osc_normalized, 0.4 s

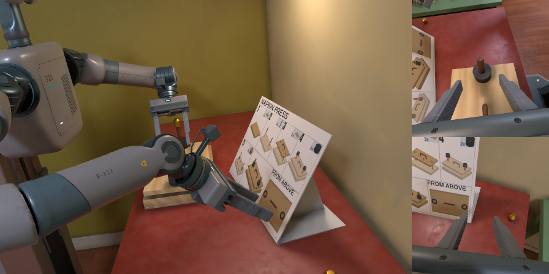R 637 -371 157, 68 25 -69, 27 -96 -7, 55. L 432 19 170, 3 -65 -76, -100 -5 0, 81. Base. Camera 557 -965 565, -2 93 -36, 99 -3 -14

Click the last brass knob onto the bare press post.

[0.174, -0.212, -0.048, -0.098, 0.221, -0.287, 0.13, 0.000, 0.041, 0.010, -0.051, -0.004, 0.000, -0.31, 0.000, 0.000, 0.000]
